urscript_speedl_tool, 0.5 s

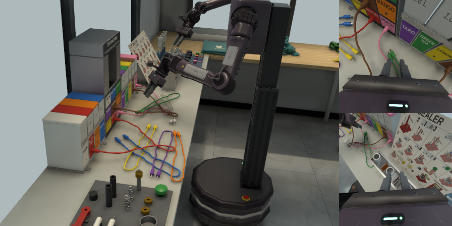R 73 606 2255, -50 74 -44, -67 0 75, 24. L -82 746 1754, -53 82 -22, -38 0 92, 24. Base. Camera 1620, 2 44 90, 100 -5 0

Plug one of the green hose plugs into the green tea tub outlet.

speedl(in_tool([0.000, 0.000, 0.000, 0.00, 0.00, 0.00]), a=5) # right
rq_move(200) # right
speedl(in_tool([0.016, -0.034, 0.065, 0.41, 0.00, -0.57]), a=5) # left
rq_move(200) # left
set_base([0.000, 0.000, 0.000])
